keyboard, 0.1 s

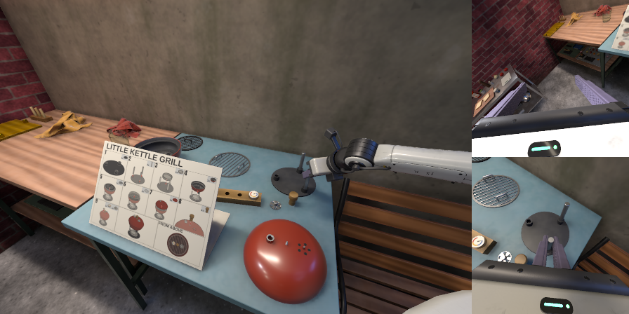R 267 439 539, -11 76 64, 98 0 17, 13. L -523 92 -221, -66 50 57, 75 37 55, 128. Base. Head -27 34. Camera 527, 0 56 83, 100 0 0

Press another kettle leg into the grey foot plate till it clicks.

R> f5 x13
